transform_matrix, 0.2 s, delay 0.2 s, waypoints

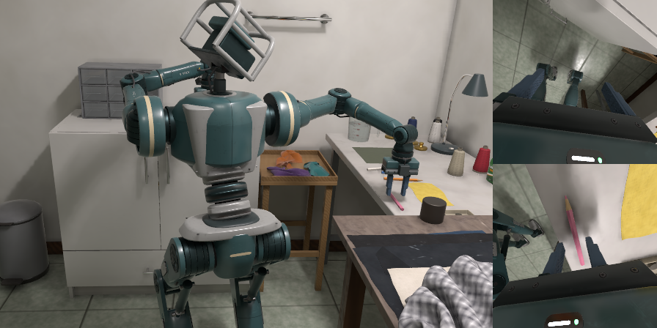R -94 -606 799, 0 -1 -100, -32 -95 0, 40. L 410 -72 959, 0 0 -100, 0 -100 0, 110. Base. Camera -1259 385 1416, 88 -33 -35, -34 -94 4
right matrix: 0.949 -0.315 0.005 -0.094 -0.315 -0.949 -0.006 -0.606 0.007 0.004 -1.000 0.799; gripper: 0.040
left matrix: 1.000 0.000 0.000 0.410 0.000 -1.000 0.000 -0.072 0.000 0.000 -1.000 0.959; gripper: 0.110
base: 0.000 0.000 0.000

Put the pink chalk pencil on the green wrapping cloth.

right matrix: 0.950 -0.312 0.006 -0.094 -0.312 -0.950 -0.004 -0.606 0.007 0.002 -1.000 0.790; gripper: 0.033
